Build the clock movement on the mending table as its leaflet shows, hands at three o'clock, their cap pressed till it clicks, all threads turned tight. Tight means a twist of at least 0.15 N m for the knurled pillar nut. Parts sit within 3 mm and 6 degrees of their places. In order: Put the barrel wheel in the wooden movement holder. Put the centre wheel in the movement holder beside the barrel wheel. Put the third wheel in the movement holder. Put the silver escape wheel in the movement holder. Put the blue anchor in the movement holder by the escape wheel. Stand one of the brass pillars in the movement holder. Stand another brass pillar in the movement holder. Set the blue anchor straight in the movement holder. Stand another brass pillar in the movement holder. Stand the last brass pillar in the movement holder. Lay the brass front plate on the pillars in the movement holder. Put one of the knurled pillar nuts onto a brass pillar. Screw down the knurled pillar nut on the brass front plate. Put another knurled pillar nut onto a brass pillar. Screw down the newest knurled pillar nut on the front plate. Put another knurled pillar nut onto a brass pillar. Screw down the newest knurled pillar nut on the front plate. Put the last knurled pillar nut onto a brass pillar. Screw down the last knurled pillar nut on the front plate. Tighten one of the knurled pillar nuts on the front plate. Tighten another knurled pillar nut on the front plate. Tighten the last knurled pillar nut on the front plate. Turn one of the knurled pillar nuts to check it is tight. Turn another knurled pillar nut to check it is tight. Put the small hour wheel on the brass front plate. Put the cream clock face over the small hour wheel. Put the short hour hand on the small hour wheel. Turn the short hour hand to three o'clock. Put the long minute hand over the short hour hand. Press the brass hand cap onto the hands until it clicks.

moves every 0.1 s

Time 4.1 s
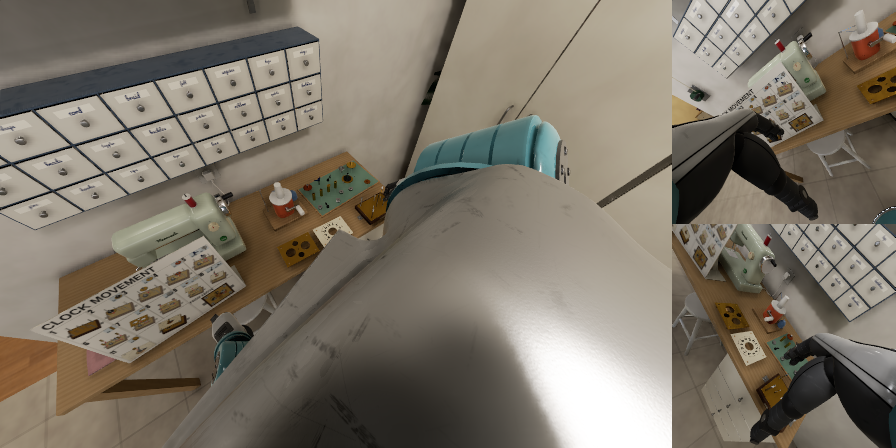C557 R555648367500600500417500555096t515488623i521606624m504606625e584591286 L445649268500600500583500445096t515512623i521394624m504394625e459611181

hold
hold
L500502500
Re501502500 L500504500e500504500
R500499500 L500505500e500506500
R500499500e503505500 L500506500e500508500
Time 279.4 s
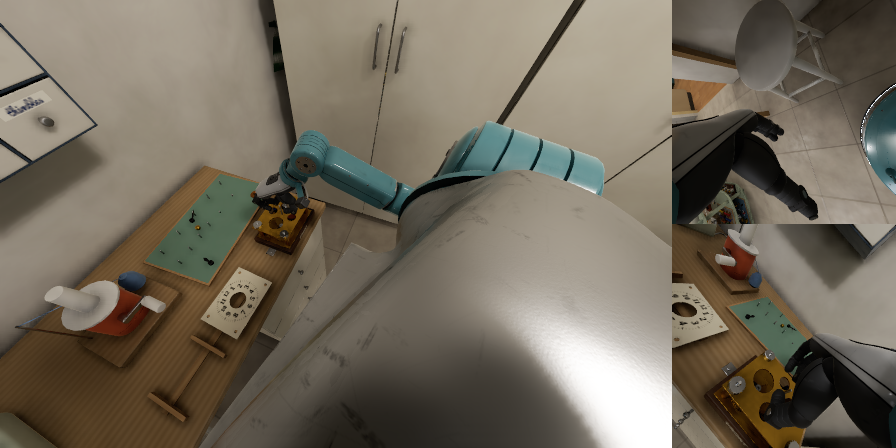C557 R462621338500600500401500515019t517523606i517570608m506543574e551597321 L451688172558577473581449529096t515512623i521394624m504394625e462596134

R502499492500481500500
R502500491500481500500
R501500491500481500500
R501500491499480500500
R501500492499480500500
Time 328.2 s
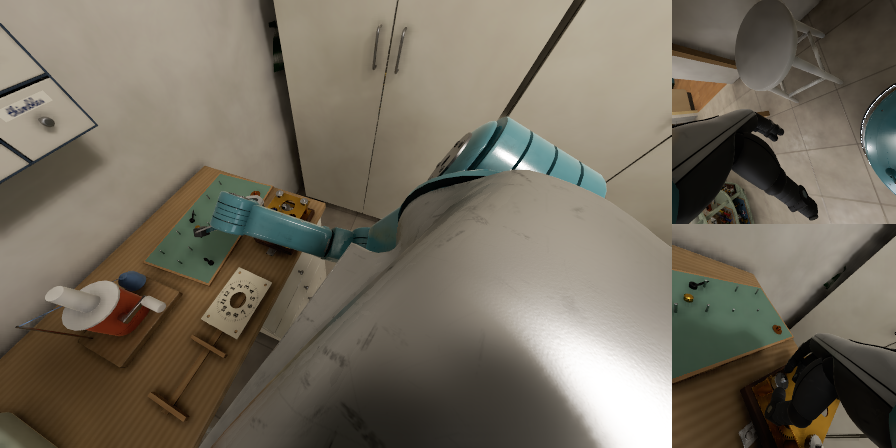C557 R446633336500600500487500599015t517526606i517568607m506543574e518607301 L451688172558577473581449529096t515512623i521394624m504394625e462596134

R499500500500483500500
R499500500500481500500
R500500500500481500500
R500500500500481500500
R500500501500481500500
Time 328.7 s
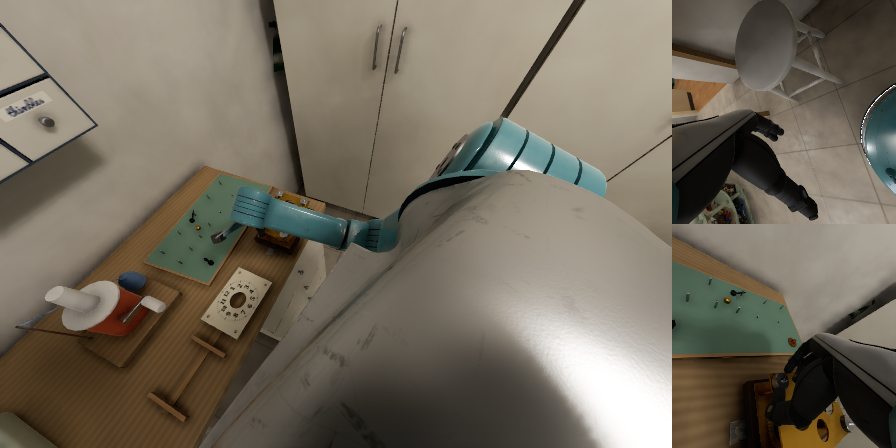C557 R446633335500600500457500590015t517526606i517568607m506543574e526606306 L451688172558577473581449529096t515512623i521394624m504394625e462596134

R500500501500482501500
R500500500500482500500
R500500500500481500500
R499500501499481500500
R500500501499482500500e513491517
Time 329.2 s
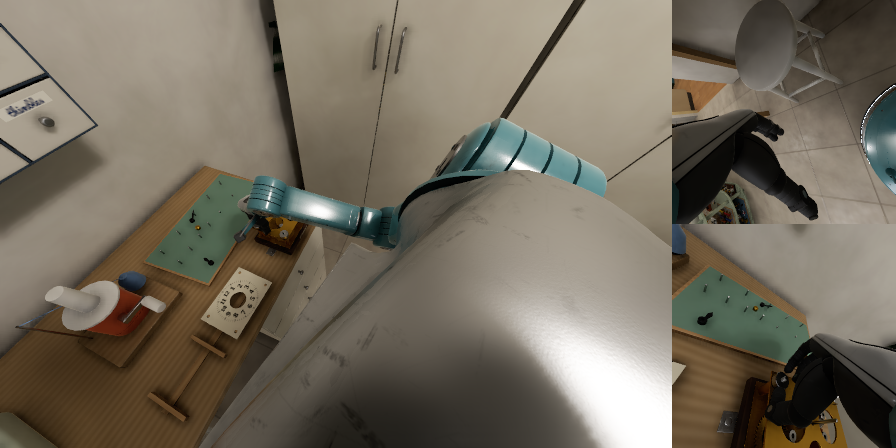C557 R446633336500600500427500568015t517526606i517568607m506543574e534604313 L451688172558577473581449529096t515512623i521394624m504394625e462596134

R500500501500483500500
R500500500500486501500
R500501500500489501500
R500503500500494500500
R500505500
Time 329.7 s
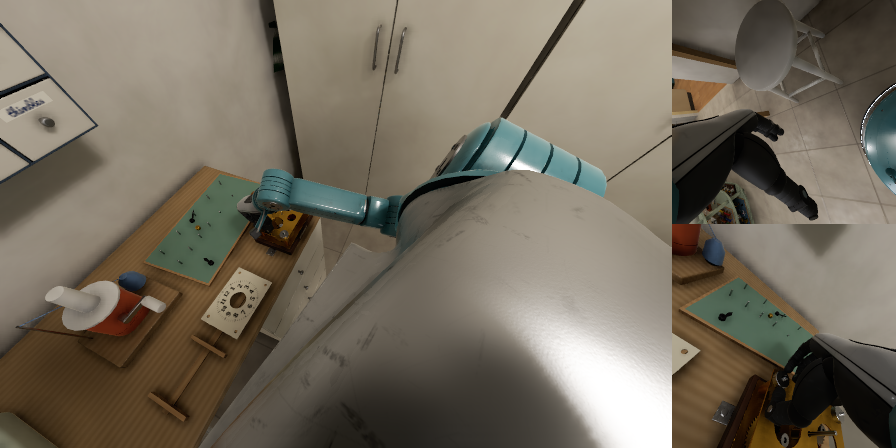C557 R446634336500600500415500552015t517526606i517568607m506543574e538601319 L451688172558577473581449529096t515512623i521394624m504394625e462596134

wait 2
R500501500t500500501
hold
R500500500t501504501i501495501
R500498500i501495500
R500497500t501504500i501495500
Rt500503500i500495500
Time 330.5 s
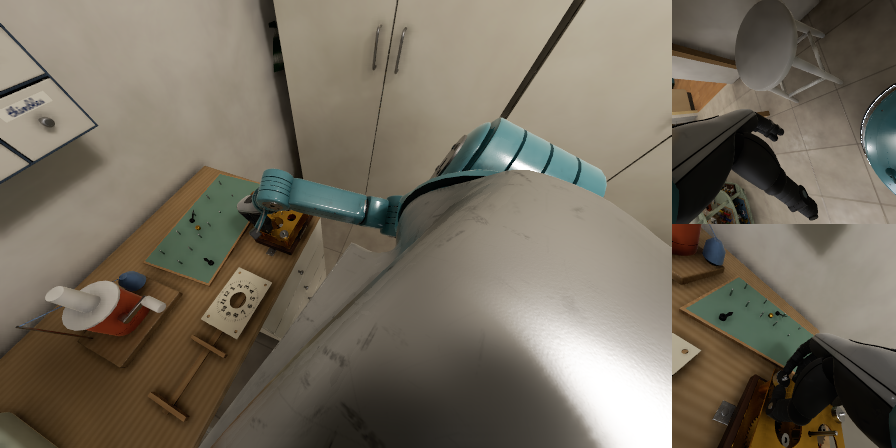C557 R446633336500600500415500552009t518529607i518564608m506543574e538601319 L451688172558577473581449529096t515512623i521394624m504394625e462596134

Rt500497500i500499500
Rt500504498i501494497m500500499
R500500500500503500500t501511494i502488493m500500497
R500500500500510500500t502518491i504483489
R500499500500517500500m500500497
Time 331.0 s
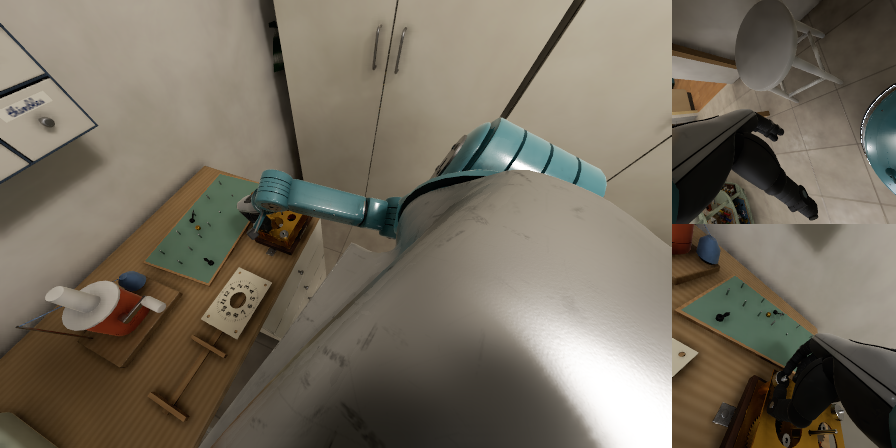C557 R446633336500600500418500557008t517530606i518562607m506543572e537601318 L451688172558577473581449529096t515512623i521394624m504394625e462596134

R500499500500519500500t503519491i504482490m500500497
R500499500500517500500m500500497
R500500501500513500500m500500497
R500500501500509500500m500500497
R500500500500507500500
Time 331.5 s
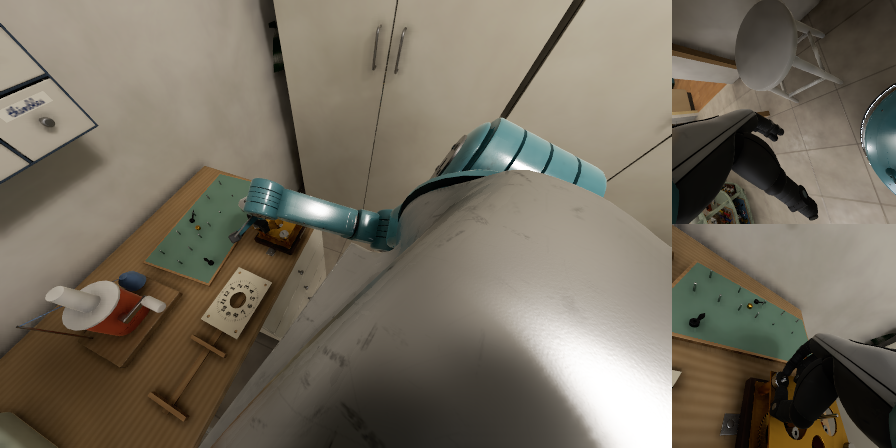C556 R446633336500600500436500577007t514530607i518562608m507543567e532605312 L451688172558577473581449529096t515512623i521394624m504394625e462596134

R500501500500506500500t506519489m500500497
R500501500501506500500
R500501500501509500500
R499501500500514500500t507519489m500501498
R499501500500515500500
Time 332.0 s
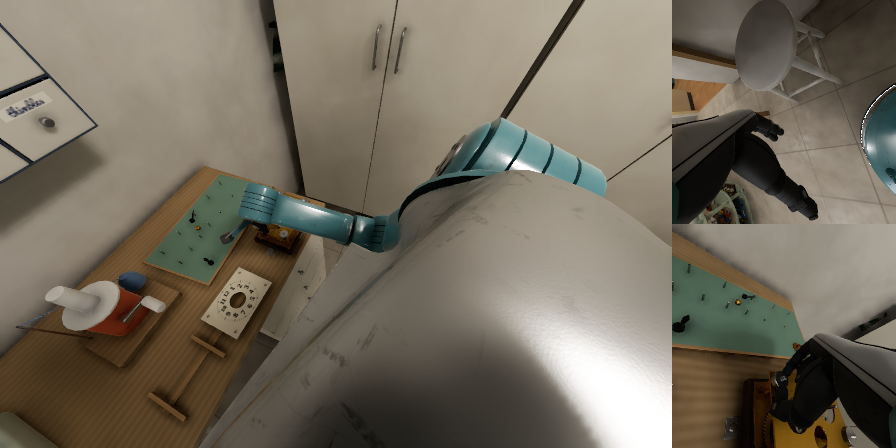C557 R446633336500600500449500586007t514530607i518561608m507544564e529606308 L450688172558577473581449529096t515512623i521394624m504394625e462596134

R498501500500512500500
R498501500500509500500
R500500500500497500500
hold
hold
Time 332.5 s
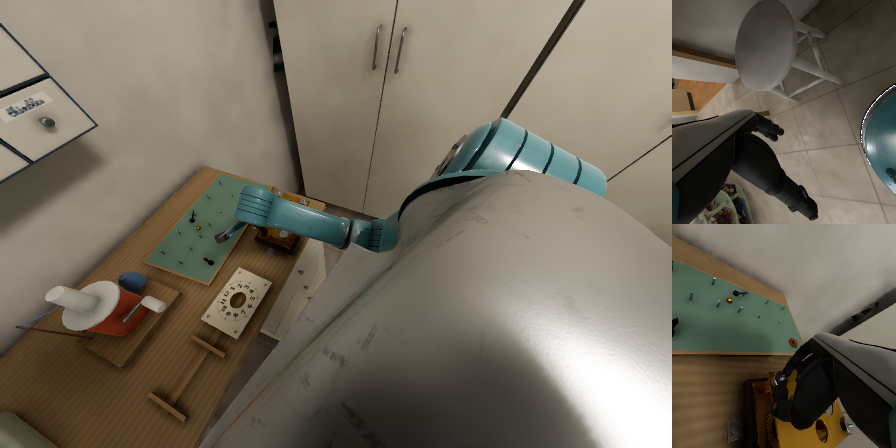C557 R446633336500600500454500589007t514531607i518561608m507544563e528606307 L451688172558577473581449529096t515512623i521394624m504394625e462596134

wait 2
Rt505512494i502489494
Rt501502499i500498499
Rt500499500i500501500
Rt500498500i500502500
R499501500t500497501i500502500
